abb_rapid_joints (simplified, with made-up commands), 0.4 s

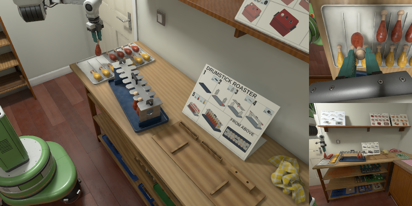R joints -68 80 96 123 -78 -91 27, 667 36 1096, 0 0 -100, 99 12 0, 24. Torso joints 594. Base. Camera 24 -1334 1905, 46 56 -68, 77 -63 0
MoveAbsJ [-67.8,79.5,96.0,122.7,-77.8,-90.6,27.5], v10, fine, tool0;
g_MoveTo 24.3;
Set_torso [594.4];
Set_base [0.0,0.0,0.0];

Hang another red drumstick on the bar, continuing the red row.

MoveAbsJ [-56.4,73.7,95.0,130.6,-74.3,-93.3,-5.8], v300, fine, tool0;
g_MoveTo 17.4;
Set_base [0.0,0.2,0.0];
